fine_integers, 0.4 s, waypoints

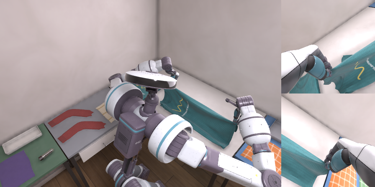R 652 -290 206, -22 0 -98, 98 0 -22, 0, tips 22 48 154, 30 64 155, 6 61 155. L 653 300 207, -23 0 -97, -97 0 23, 0, tips 21 -43 154, 30 -62 155, 6 -63 155. Base. Camera -397 -530 1292, 48 58 -66, 74 -67 -5
65234,-28985,20650,-21050,-21014,2349,0,2163,4802,15352,2989,6400,15487,642,6118,15467,65282,30019,20693,21002,-20986,-2389,0,2108,-4284,15441,3005,-6205,15459,622,-6318,15464,0,0,0

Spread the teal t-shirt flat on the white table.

62748,-28974,23248,-20614,-20585,3130,48,2470,7515,14207,2862,4662,14712,690,5199,14993,62769,30015,23367,20555,-20537,-3178,0,2394,-7425,14325,2852,-4334,14657,646,-5455,15081,-73,-19,-3
